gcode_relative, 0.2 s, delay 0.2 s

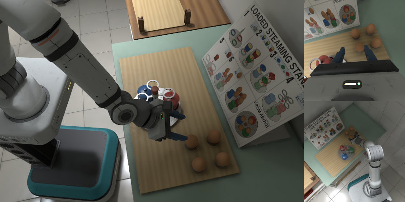R 621 -80 121, 73 12 -68, 11 -99 -6, 60. Camera 581 -386 770, -8 52 -85, 100 9 -4

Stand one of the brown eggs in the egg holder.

G91 G1 X0.2 Y-1.7 Z-2.5 A-0.3 B-0.5 C0.5 S60.4
